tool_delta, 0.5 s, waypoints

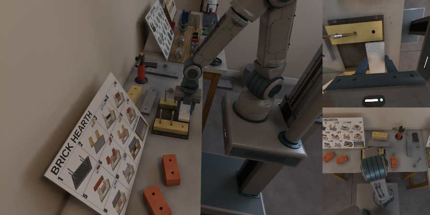R 145 626 658, 0 100 0, 99 0 -16, 48. Base. Camera 683, 4 68 73, 100 -6 0

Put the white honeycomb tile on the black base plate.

R501500519500500500490
